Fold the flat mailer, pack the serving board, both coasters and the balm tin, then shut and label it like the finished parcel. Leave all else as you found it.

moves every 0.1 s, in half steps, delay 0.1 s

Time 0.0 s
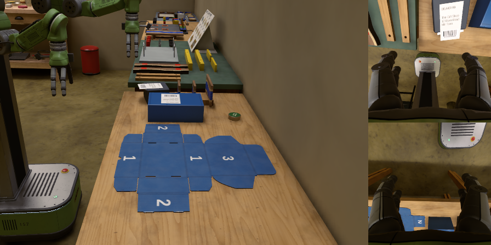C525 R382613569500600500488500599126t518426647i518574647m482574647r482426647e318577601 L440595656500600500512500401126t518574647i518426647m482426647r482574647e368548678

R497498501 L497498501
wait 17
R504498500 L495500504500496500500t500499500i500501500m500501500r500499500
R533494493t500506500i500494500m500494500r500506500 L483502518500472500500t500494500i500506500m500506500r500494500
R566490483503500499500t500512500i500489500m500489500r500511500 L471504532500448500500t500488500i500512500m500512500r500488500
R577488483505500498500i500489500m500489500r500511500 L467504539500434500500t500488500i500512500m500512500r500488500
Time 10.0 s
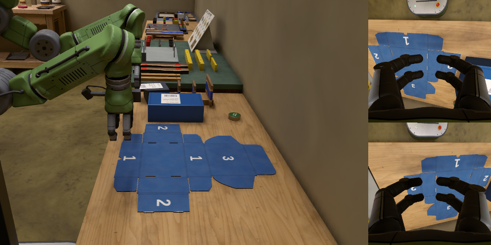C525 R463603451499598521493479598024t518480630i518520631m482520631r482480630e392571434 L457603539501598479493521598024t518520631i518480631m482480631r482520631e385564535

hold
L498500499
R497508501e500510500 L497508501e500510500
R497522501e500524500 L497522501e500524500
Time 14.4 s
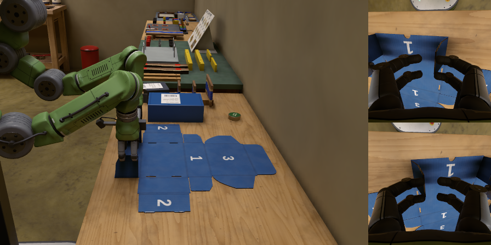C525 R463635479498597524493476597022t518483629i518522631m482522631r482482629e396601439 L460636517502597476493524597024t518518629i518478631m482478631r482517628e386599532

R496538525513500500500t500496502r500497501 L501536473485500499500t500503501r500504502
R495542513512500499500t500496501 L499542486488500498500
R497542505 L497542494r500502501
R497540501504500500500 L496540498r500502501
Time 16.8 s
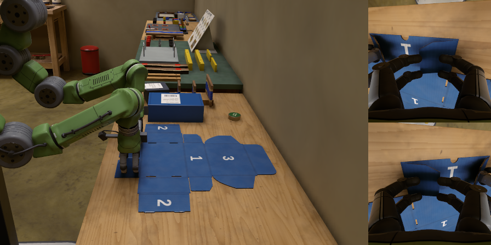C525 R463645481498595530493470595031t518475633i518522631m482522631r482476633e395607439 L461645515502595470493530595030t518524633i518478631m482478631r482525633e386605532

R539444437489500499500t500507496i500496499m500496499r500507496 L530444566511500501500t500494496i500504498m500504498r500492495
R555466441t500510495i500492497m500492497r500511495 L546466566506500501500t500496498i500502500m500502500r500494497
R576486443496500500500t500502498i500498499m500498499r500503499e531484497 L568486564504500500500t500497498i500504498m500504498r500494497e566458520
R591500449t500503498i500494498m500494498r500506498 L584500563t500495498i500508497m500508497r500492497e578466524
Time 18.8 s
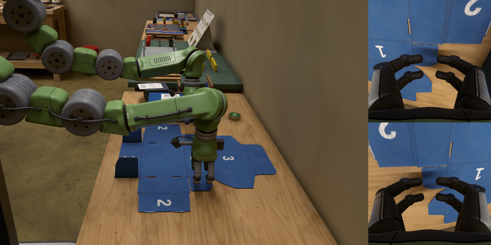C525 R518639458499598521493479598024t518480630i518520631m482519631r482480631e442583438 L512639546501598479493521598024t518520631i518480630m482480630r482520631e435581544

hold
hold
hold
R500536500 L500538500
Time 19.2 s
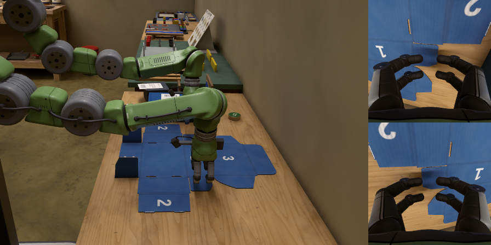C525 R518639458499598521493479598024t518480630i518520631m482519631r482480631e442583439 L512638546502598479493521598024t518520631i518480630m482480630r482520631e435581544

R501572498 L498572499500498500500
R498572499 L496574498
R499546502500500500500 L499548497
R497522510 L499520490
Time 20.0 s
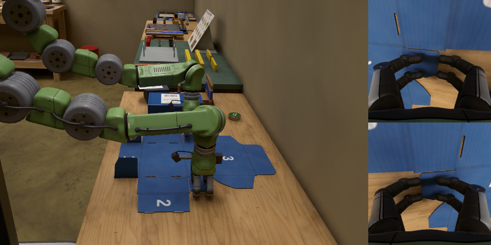C525 R519651460498598520493480598026t518477631i518520631m482519631r482478632e443586439 L512651544502598480492520598027t518523632i518480630m482480630r482523632e435586543

R496460516t500504499 L498458483t500496499r500496499
R494454524r500504498 L498454474t500495498r500495498
R493452535t500504498i500502500m500503500r500503498 L498452465t500496498i500498501m500498501r500496498
R491456545 L498458453
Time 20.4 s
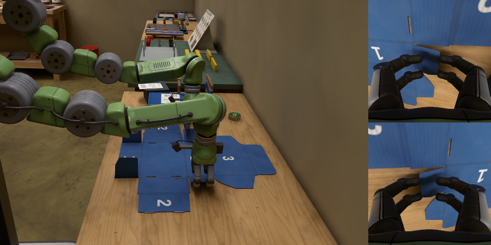C525 R519642462499598520493480598028t518476632i518520631m482520631r482476632e442585440 L513642542502598480492520598028t518524632i518480630m482480630r482524632e435584542

R491466554i500502500m500502500r500504498 L500468445t500495498i500498500m500498500r500496498
R492478561t500504499 L500478436m500499500
R493488564 L502488433
R492500566505500503500t500501501 L502500433493500501500r500501501
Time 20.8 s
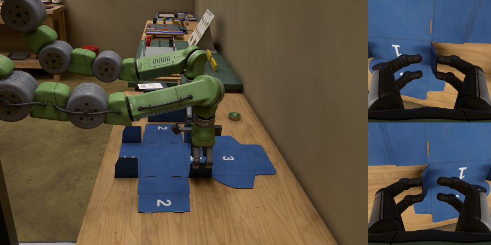C525 R518635473499598520493480598025t518481628i518522631m482522631r482481628e443581445 L514635531502598480493520598025t518519628i518478630m482478631r482519628e436582538

R491510563509500500500t500499502r500498502 L500510436489500499500t500501502r500503502
R492522553514500496500t500497503r500497503 L499522447488500493500t500503503r500504503
R492532541516500491500r500495504 L498532458486500488500r500505503
R493540526516500488500t500496503r500497502 L497540471487500486500t500504503
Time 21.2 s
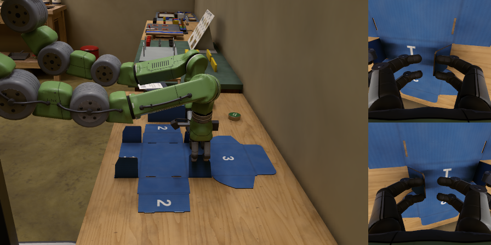C525 R517636484499597525493475597024t518481629i518522631m482522631r482481629e443582449 L514636520504597475493525597024t518518629i518478630m482478631r482519629e435584534

R494542515512500486500 L495540484490502485500t500503502
R495542504507500490500t500498501 L495542493494502490500
R496540500 L496540498t500502501
R498532499 L500534500
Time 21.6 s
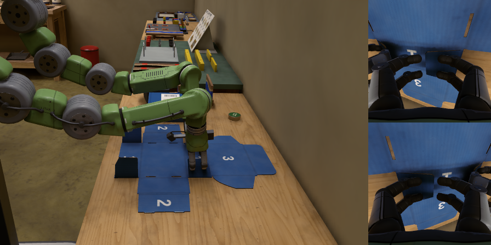C525 R516646488507594533490468594028t518478631i518522631m482522631r482478631e437591448 L514646516512594468497532595028t518522631i518478630m482478631r482522631e430592534

R498526499 L500526500t500502500
R498516499t500498501 L498516499
L496514498
Rt500496503 Lt500504503
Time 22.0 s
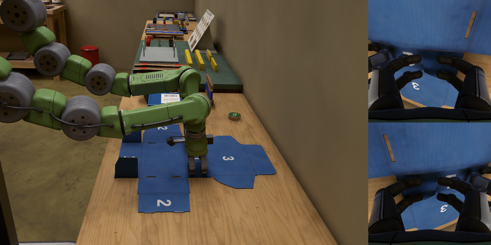C525 R517649487507594533490468594026t518480629i518522631m482522631r482478631e437591448 L515649516512594469497532595027t518521629i518478630m482478631r482522631e430592534

hold
Lt500505504
Rt500495504
Lt500505505
Rt500494505
Lt500506505
Lt500506505
Rt499493505 Lt500507506
hold
Rt499493506
Lt500507506
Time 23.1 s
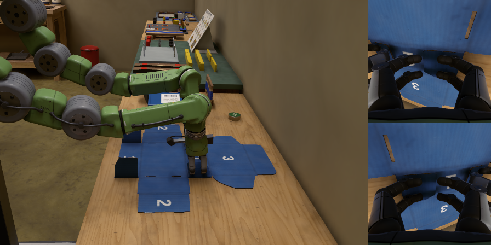C525 R516649487507594533490468594026t518479629i518522631m482522631r482478631e438591448 L515648516512594469497532595027t518521630i518478630m482478631r482522631e430592534

Rt500492506 Lt500508506
Rt500492506
hold
Rt500492506
R499508497500498500500t500491506 L496508503499500502500t500509506
R499476481492500507500 L494476520506498510500
R498440462481500515500 L491442538516498517500
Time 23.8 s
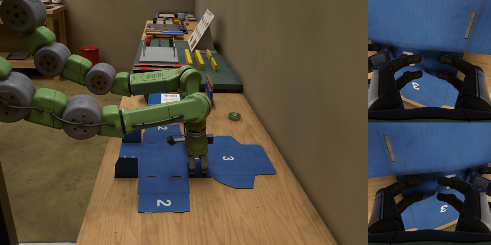C525 R516648487506595532490469595028t518478632i518522631m482522631r482478631e438591448 L514648516510595469496531595029t518522632i518478630m482478631r482522631e431592534

R500422454473502508500 L492422544526498512500
R497430455469502499500t500504497 L492430541533498502500t500496497
R495448463470502493500t500507496 L490448535533498497500t500493495
R496462473473500492500t500507496 L492462527527500496500
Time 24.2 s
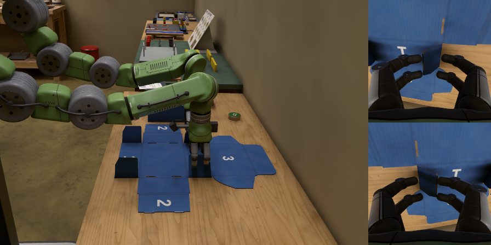C525 R517635478503599513493487599033t518472634i518522631m482522631r482478631e441584449 L513636526505599488493513599034t518527634i518478630m482478631r482522631e433585533

R498482483480500494500t500504497 L496480516517500498500
R500494491 L500494509510500499500t500498499
R500500496496500500500
R499500497 L497502501503500499500
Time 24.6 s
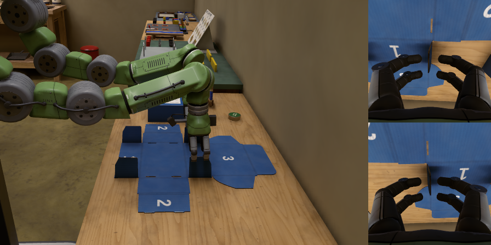C525 R517632474506600502493498600028t518478630i518522631m482522631r482478631e439582451 L513632529507600499493502600028t518522631i518478630m482478631r482522631e432584531

R496502498498500499500 L496502500503500499500
R495510497 L496508500
R496536498 L497534501
R498566499 L499566502
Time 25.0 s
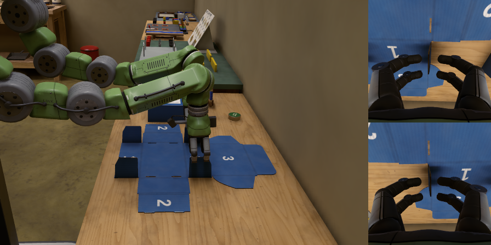C525 R517634474507600501492499600028t518478630i518522631m482522631r482478631e439582451 L513634530507600500493500600028t518522631i518478630m482478631r482522631e432584531

R499582497 L499584502
R497578496 L497578501
R497550496 L496550498
R497520494 L497520496
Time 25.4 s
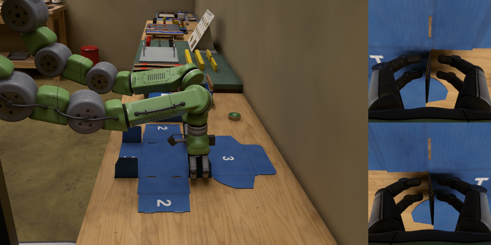C525 R517650473506600501493500600028t518478630i518522631m482522631r482478631e439588451 L513650530506600500493500600028t518522631i518478630m482478631r482522631e431590531

R498502492 L498502492
R497500489 L497498489
R499500477 L499500477
R500500462 L501500464
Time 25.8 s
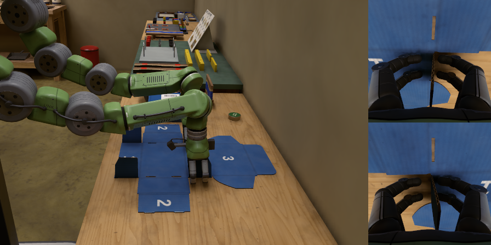C525 R517651472507600501493499600028t518478630i518522631m482522631r482478631e438589450 L513651529507600500493501600028t518522631i518478630m482478631r482522631e431591530

R502500449 L502498451
R501500444 L501498444
R501500439 L503498440
R502494446 L502494446
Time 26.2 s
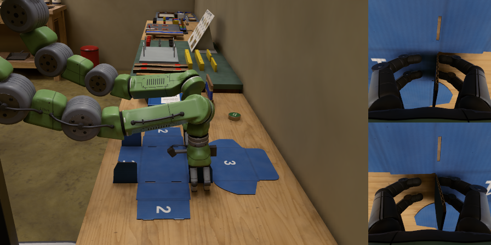C525 R518651461507600501492499600028t518478630i518522630m482522631r482478631e438590446 L514651518507600500493500600028t518522631i518478630m482478631r482522631e432590526

R501468478 L499468477
R497438510e506490501 L497438510e504474505
R495420518500500500500e509470509 L495420518e503480506
R493420508504500502500 L492422514495500502500
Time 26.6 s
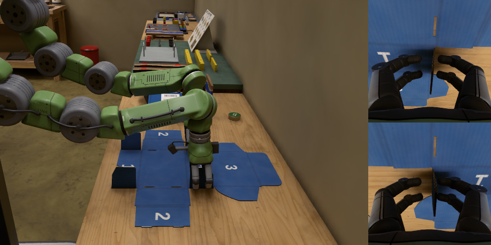C525 R518645457507600502493499600028t518478630i518522631m482522631r482478631e438590443 L514645514507600500493500600028t518522631i518478630m482478631r482522631e433588524

R491436495512500507500 L490438510485500503500
R488458484522500510500t500502500i500498500m500498500r500502499 L485458515477500508500t500498500i500502500m500502500r500498500
R481474472524498511500t500501500i500497499m500497499r500504498 L477474522475502509500t500498499i500503499m500504499r500496499
R473482458522498510500t500501500i500498500m500498500r500502499 L468480535477502506500t500499500i500502500m500502500r500498500
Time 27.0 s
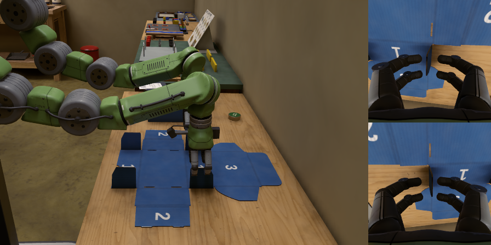C525 R516632457503599512493488599026t518479630i518521631m482521631r482479631e439584441 L512632517504599489492512599026t518521631i518479630m482479631r482522631e433585527

R456488438514500508500t500501499i500497499m500497499r500503499 L449490557485500503500t500499499i500503499m500503499r500497499
R443494419507500504500t500504499i500494498m500494498r500506498 L435494574492500502500t500500501i500500501m500499500r500500501
R439498410t500501500i500501500m500501500r500499500 L426500583
R442504410i500502501m500502501r500498501 L428504584
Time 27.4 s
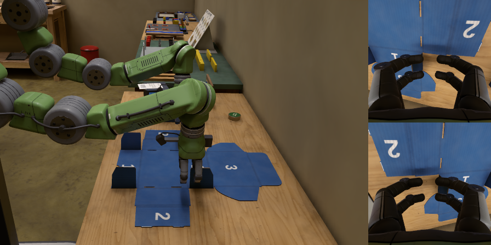C525 R507630443499598521493479597019t518481630i518517629m482517629r482483629e434586433 L501630529502598478493522597023t518520630i518481630m482481630r482519630e426588535

R450518412t500498501 L436518581
R457534415 L448534576
R467552426 L458552569
R478558440 L470558559
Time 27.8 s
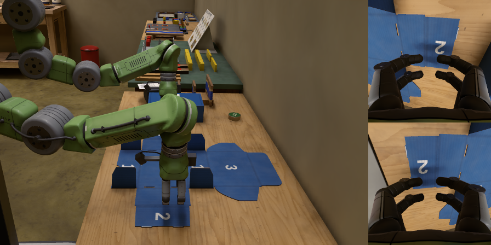C525 R498634425499598521493479597024t518480631i518520630m482520631r482480630e425589426 L489635545502598478493522597024t518520631i518480631m482480630r482520631e415592541

R487544461 L480546537
R492522482 L491522518
L494504506
L496500503
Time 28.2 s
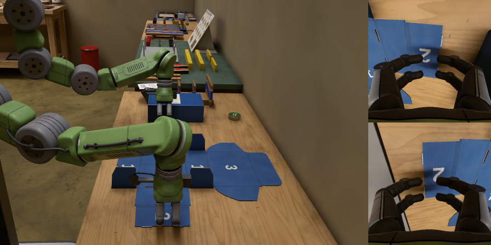C525 R495642418498598521493479597024t518480631i518520630m482520631r482480630e422593423 L486642552502598479493522597024t518520631i518480631m482480630r482520631e412596544

R498498499
hold
R497502501 L500502500
R493524505500502500500 L501522503
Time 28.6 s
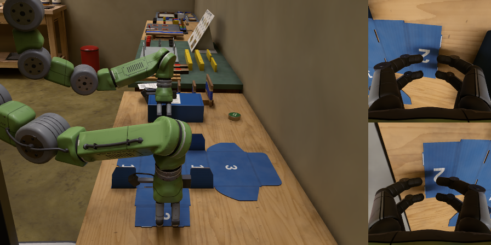C525 R495642418498598521493479598024t518480631i518520630m482520631r482480630e422593423 L485643552502598479493521597024t518520631i518480631m482480630r482520631e412597544

R488546509 L500544504502502501500
R489550508500502500500 L501546503
R494534506 L501534498
R497516510 L500516491
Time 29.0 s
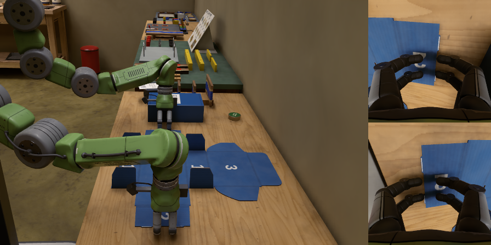C525 R494651419498598521494479598024t518480631i518520630m482520631r482480630e420597424 L486651553501598480494520598024t518520631i518480631m482480630r482520631e412599544

R497502514 L497502485
R496488516 L497488485
R497474514 L497474485t500498499r500499499
R497460514r500505499 L500460484r500497498
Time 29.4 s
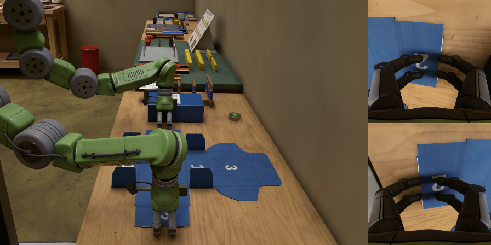C525 R494650421499598520494480598026t518478632i518520630m482520631r482475632e420598424 L486650551501598480494520598028t518524632i518480631m482480630r482523632e412600543

R497452519t500503498r500507498 L499452481t500495497
R494450528t500505498r500509498 L497450471t500493497r500494497
R495452538r500511497 L498452462t500495498i500501500m500501500r500496498
R494458549t500501500r500514496 L499458452t500495498i500505498m500504498r500494497
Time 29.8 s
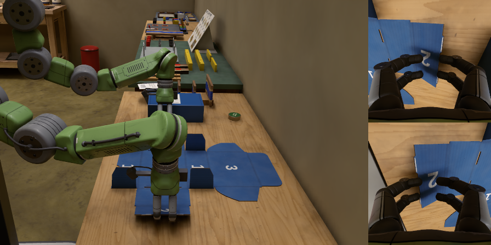C525 R494642423499598520495480598024t518480630i518520630m482520631r482472633e420595425 L486642548501598481494520598028t518524631i518480631m482480630r482523631e412597542

R495464552t500497500i500502500m500502500r500514496 L501464448r500495498
R495470527r500514496 L500468475t500500501i500501500m500501500r500499501
R497474501504496502500t500501500i500498500m500498500r500505500 L498472508t500503502i500497501m500497501r500503502
R498476512500484500500t500501500i500499500m500499500r500499501 L498484524498500499500t500503501i500494501m500495501r500503501
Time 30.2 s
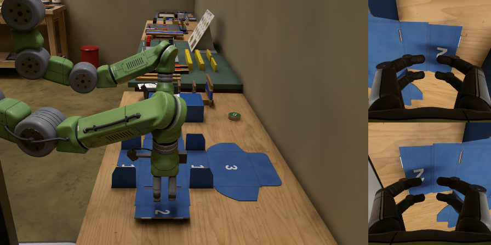C525 R493634430499598520494480598026t518479630i518521631m482521631r482482629e420592428 L486634541501598480494520598020t518520629i518484629m482483629r482519629e413593540

R495484547497470496500t500502499i500496498m500496498r500500501 L495502522t500501500m500496501
R492492569496462495500t500501500i500498500m500498500r500499501 L495512518
R492492573496462495500t500501500i500497499m500497499r500502500 L495512518
R495492572497462496500t500504499i500494498m500494498r500506498 L498514517
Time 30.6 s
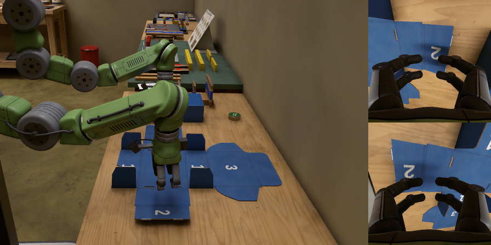C525 R492630440497598518473482595021t518481630i518518630m482518630r482483630e420589431 L486633546501598479494521598028t518522630i518478630m482478630r482522630e413593541

R496494571497462496500t500501500i500499500m500499500r500501500 L497514514
R495496568497462496500t500500501i500502501m500501501r500498501 L497514514
R493494564497462496500t500501501i500501502m500501502r500498502 L497514514
R493496555497462496500t500501500i500498500m500498500r500502500 L498512512
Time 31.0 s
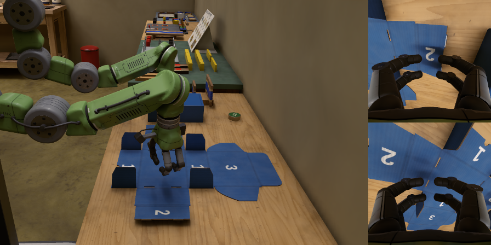C525 R492629454495599514448485584018t518482630i518517630m482516630r482484630e420588437 L486637549501598479494521598028t518522630i518478630m482478630r482522630e413594543

R494500545497462494500t500502500i500499500m500499500r500500501 L498510508
R497506535497462494500 L497510505
R496508528497462496500 L498510504
R496510520497462496500 L499510502
